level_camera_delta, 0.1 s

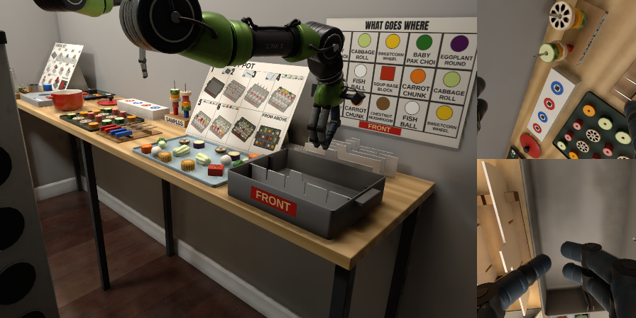R 209 251 813, -3 100 -3, -68 -4 -73, 9, tips 0 -14 145, 12 13 146, -12 13 146. L -307 117 1355, 16 84 52, -36 54 -76, 126, tips 0 75 145, 12 -74 147, -12 -74 147. Base. Camera 369, 0 35 94, 100 -1 0

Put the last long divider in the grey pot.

R546499558505499496499t500500500i500501500m500501500 L500500500500500500500 B500500500
